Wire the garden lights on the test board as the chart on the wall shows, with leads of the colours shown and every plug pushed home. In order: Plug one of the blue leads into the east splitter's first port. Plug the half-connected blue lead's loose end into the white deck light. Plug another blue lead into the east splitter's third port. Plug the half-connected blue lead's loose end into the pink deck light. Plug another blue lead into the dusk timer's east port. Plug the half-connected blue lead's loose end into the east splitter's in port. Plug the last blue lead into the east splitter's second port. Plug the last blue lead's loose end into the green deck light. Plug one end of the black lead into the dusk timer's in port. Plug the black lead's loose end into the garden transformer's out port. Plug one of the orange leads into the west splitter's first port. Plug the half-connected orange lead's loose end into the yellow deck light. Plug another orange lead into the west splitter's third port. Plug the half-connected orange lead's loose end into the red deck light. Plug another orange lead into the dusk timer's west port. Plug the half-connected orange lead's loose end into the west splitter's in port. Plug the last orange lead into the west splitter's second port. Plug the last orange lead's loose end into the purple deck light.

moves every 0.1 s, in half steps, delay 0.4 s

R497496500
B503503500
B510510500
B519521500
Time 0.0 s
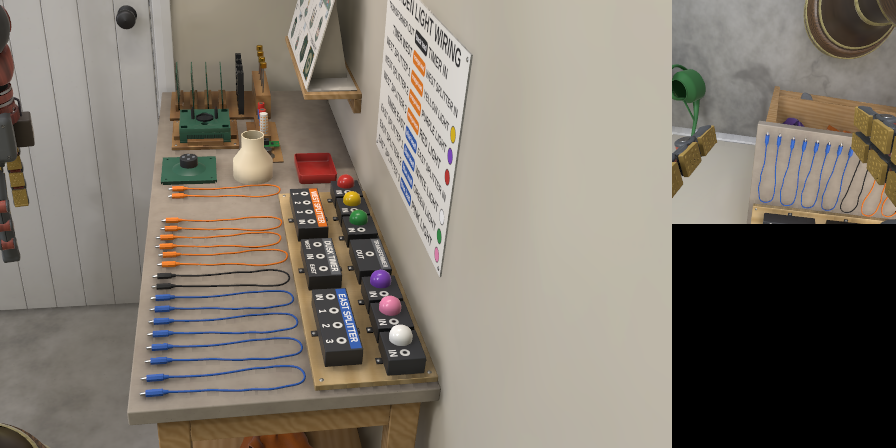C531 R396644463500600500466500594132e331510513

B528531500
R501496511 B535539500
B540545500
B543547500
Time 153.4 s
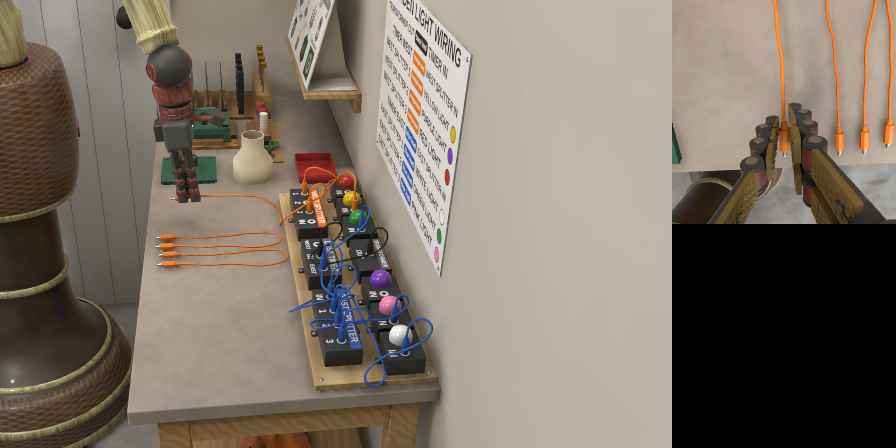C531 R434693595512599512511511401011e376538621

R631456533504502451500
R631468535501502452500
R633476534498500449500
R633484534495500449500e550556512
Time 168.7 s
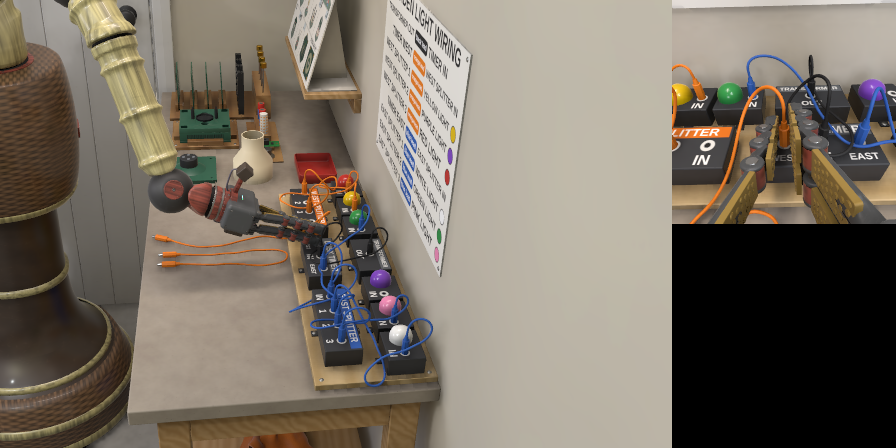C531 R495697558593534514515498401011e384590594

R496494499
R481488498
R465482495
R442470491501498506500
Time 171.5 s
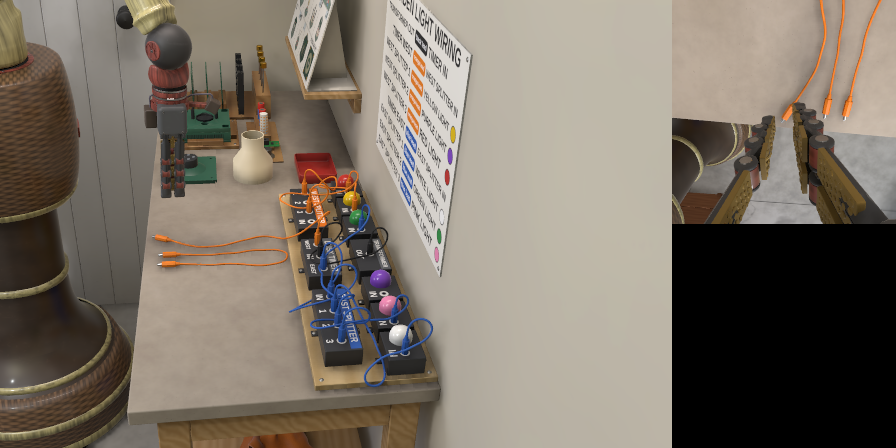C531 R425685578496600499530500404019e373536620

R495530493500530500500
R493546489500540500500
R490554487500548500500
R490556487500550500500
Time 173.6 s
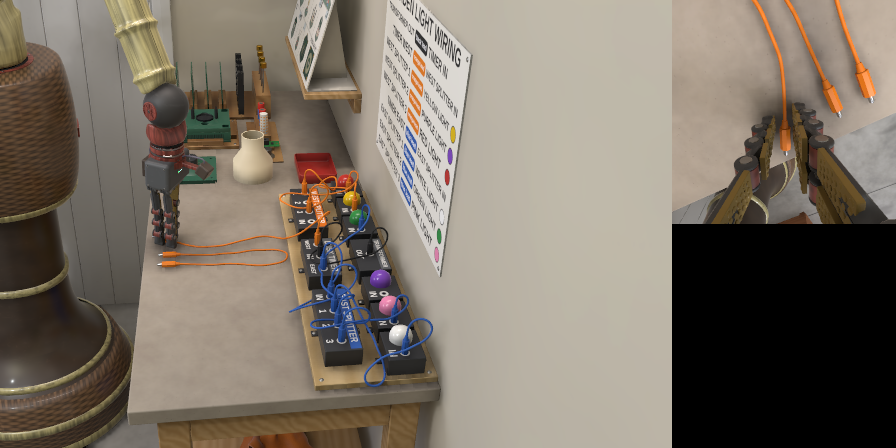C531 R423711573495600501471500404019e381554609

hold
hold
R499492504501498498504
R500482503504498495500
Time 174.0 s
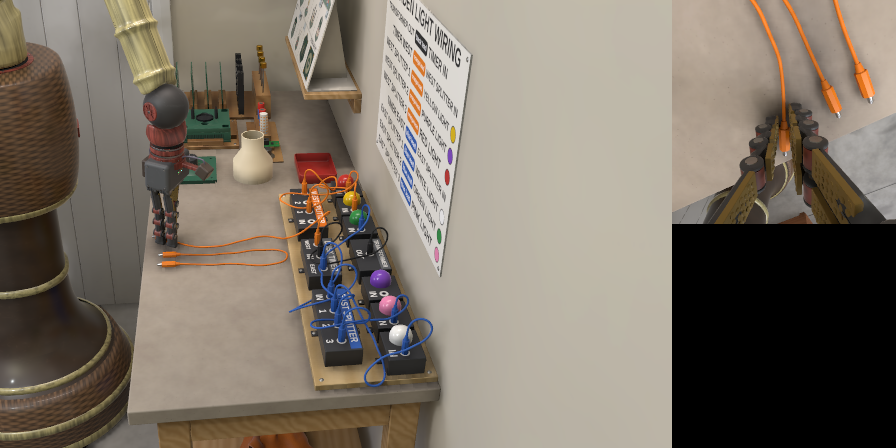C531 R423711573495600501471500404011e381554609

R504462501505496488500
R510438498505496481500
R526422500508494471500
R549418504510490462500
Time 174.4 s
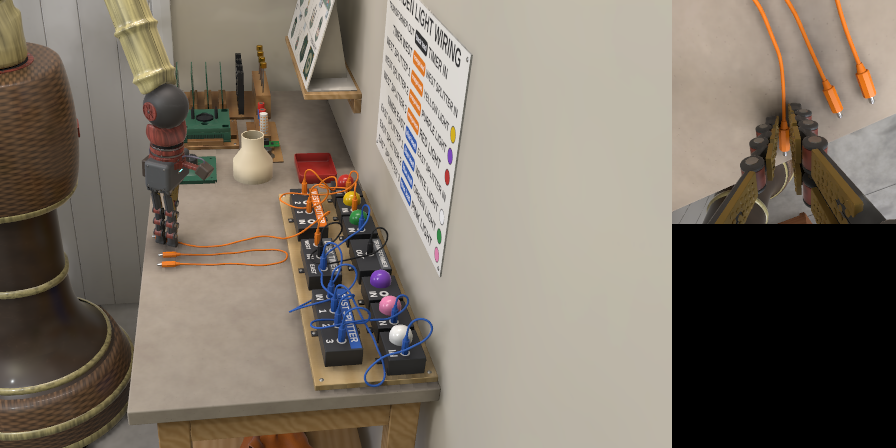C531 R423710573496600502472501404011e380553609

R570426506511488455500
R590432507508488449500
R602440508503490446500
R610448510496490445500e501506498
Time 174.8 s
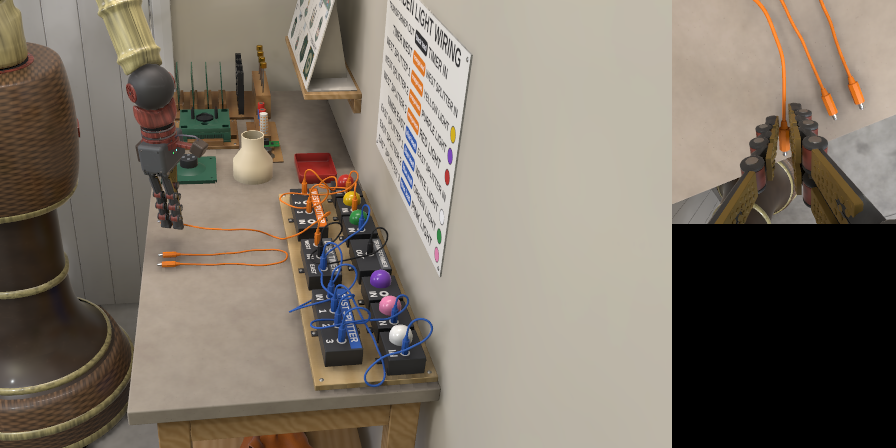C531 R429697573514599507477510403011e372544610

R611460513492490444500
R611474513488490446500
R608486514486490445500
R607494515483488445500
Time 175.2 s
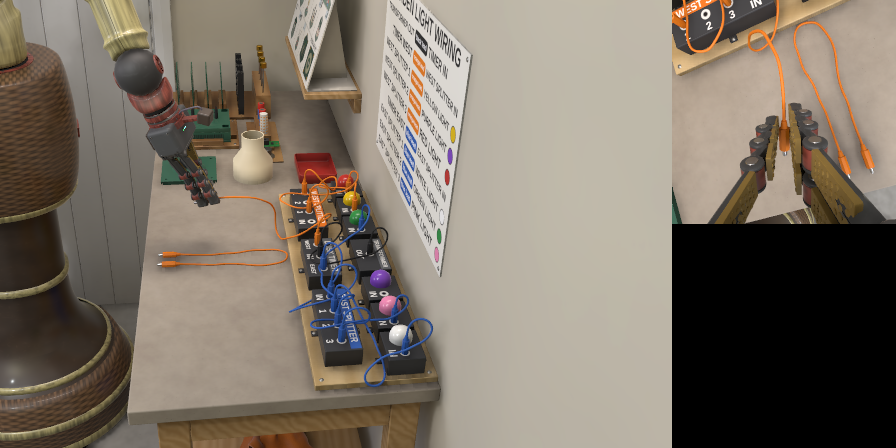C531 R449686575546588511489518402011e369541611

R604500513483488445500
R598504513486486447500
R585516513491488454500
R569526513496490461500
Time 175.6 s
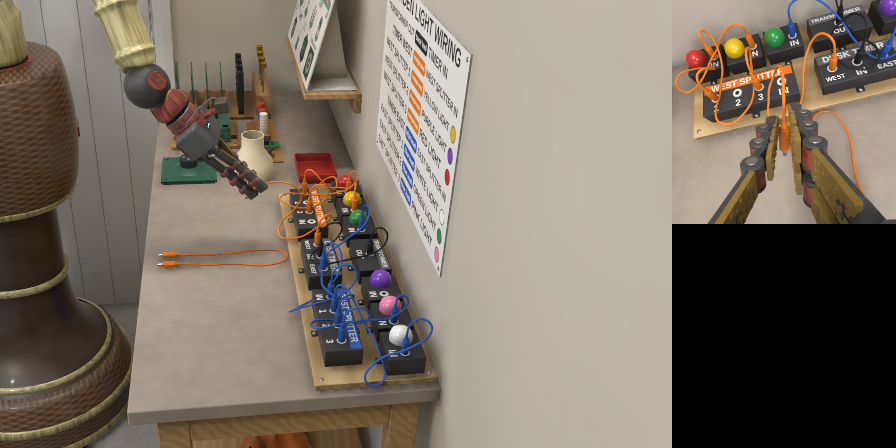C531 R471683578573567509503510401011e374550611

R548532511500492472500
R529524508501494480500
R515512507
hold
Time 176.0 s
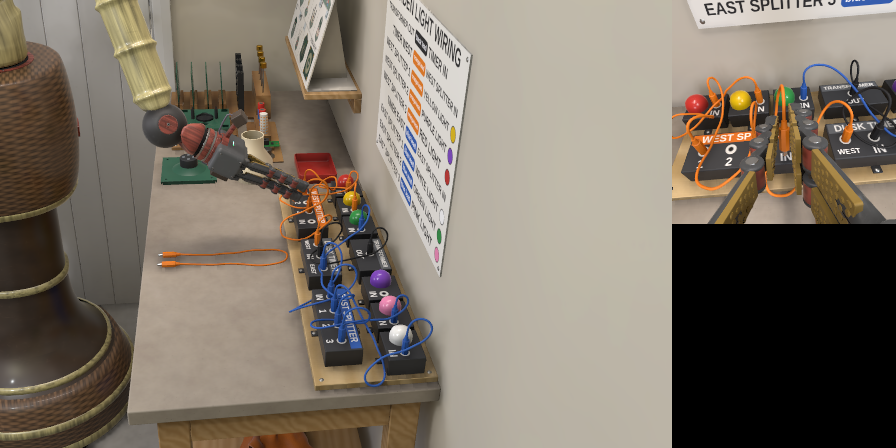C531 R489686579590543512513501401011e381569608

hold
hold
R499498502
hold
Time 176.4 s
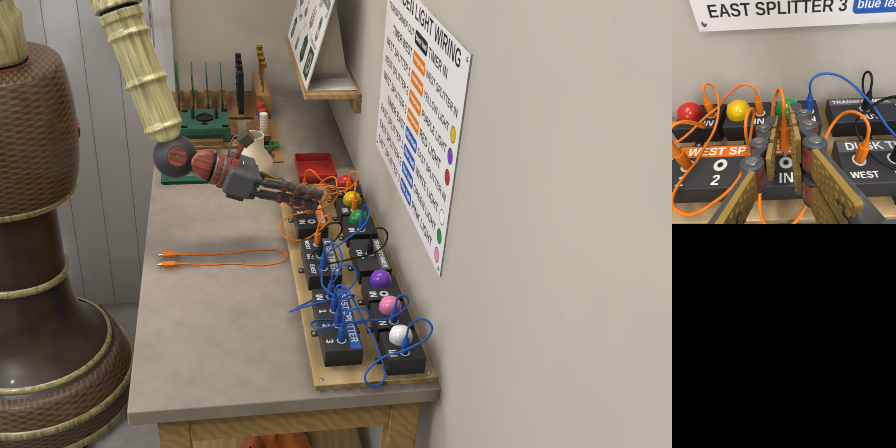C531 R494690580593535514515500401011e384578607

hold
R500510500497500497500
R500522500494500498500
R499528502
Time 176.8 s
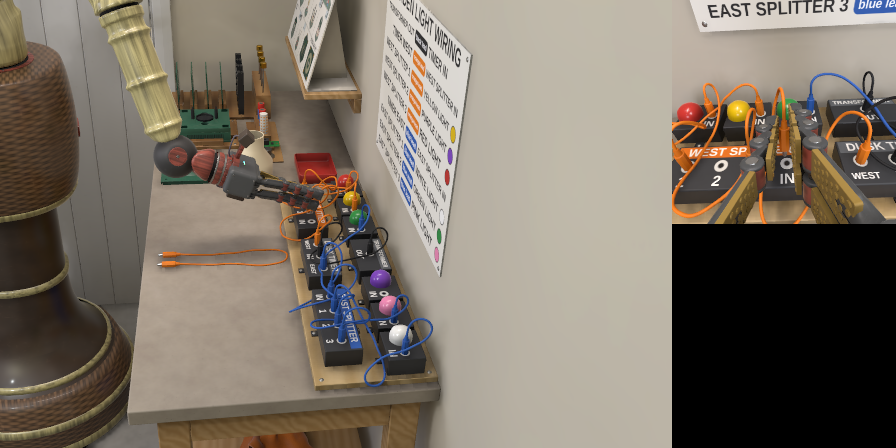C531 R494690580593535515515500401011e384578607

R497516500
R489508501
R482504500500500503500
R480506499
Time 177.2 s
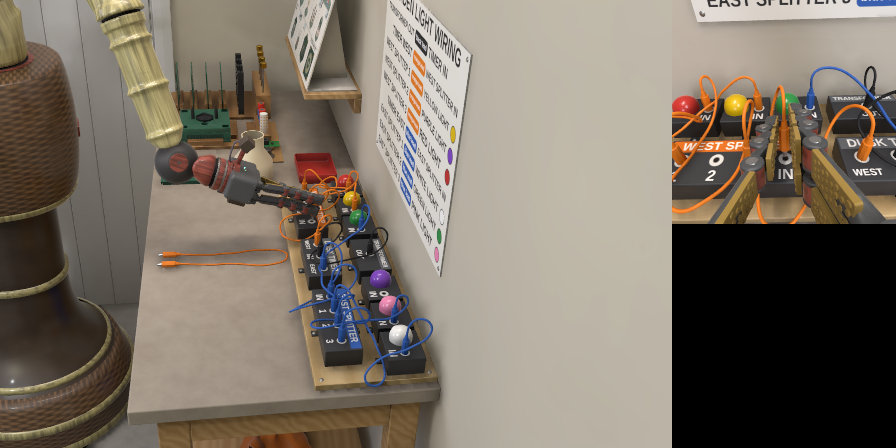C531 R494694580593534514516498401011e385582607

R482510500
R483516502499502504500
R485522503499502507500
R486524504
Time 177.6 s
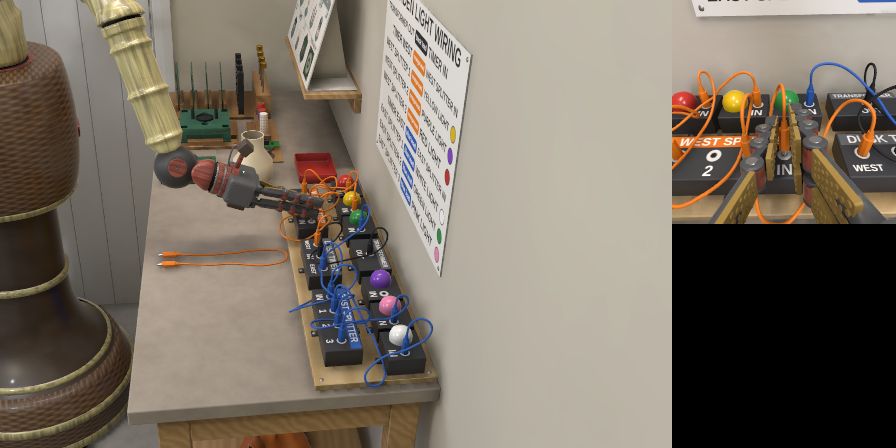C531 R493695580593534514516498401011e385582606

R488524505
hold
R491518505
hold
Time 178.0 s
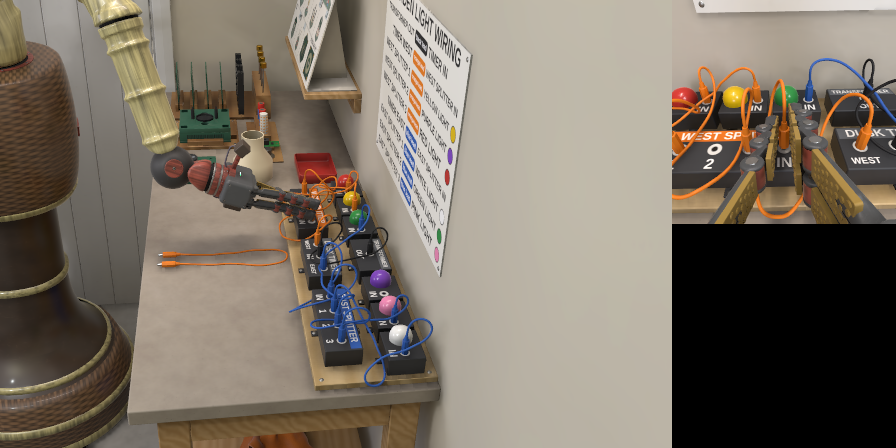C531 R492696580593535513515497401011e385583606

R489516504
R493508502500500503500
R497500500502500501500
hold
R499498502
hold
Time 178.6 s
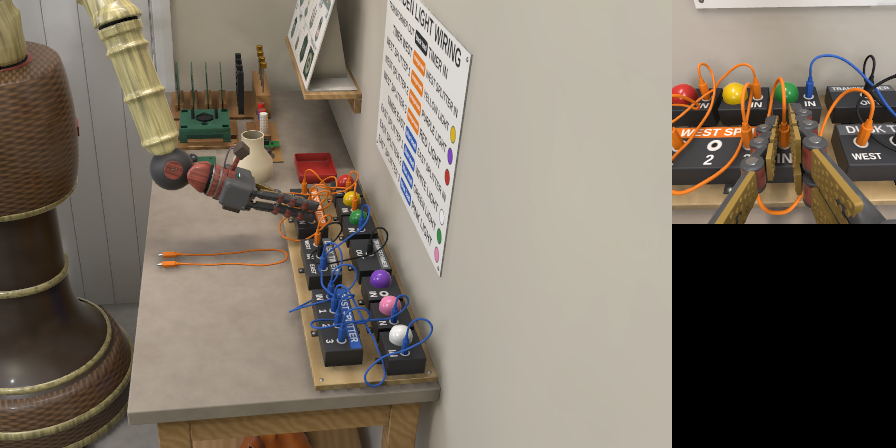C531 R492697580593534513515497401011e385584606

hold
R496494502
hold
hold
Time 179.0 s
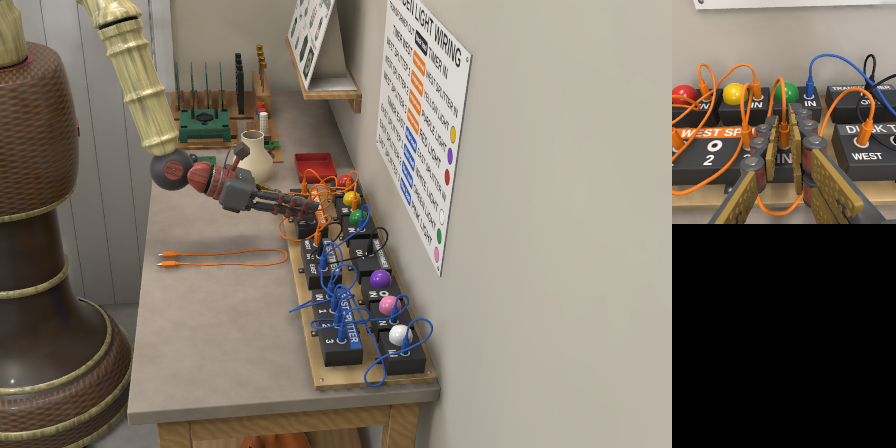C531 R492697580593535514515498401011e384583606

hold
R497496500500500500510
R497494500500500500508
hold
